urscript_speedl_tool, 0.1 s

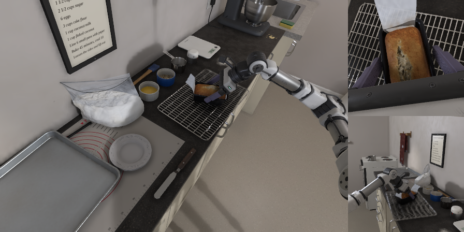R 198 571 660, -62 77 11, 19 1 98, 101. Camera 1537, 6 75 66, 100 -8 0

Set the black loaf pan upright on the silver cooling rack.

speedl(in_tool([0.000, 0.000, 0.000, 0.00, 0.00, 0.00]), a=5)
rq_move(0)
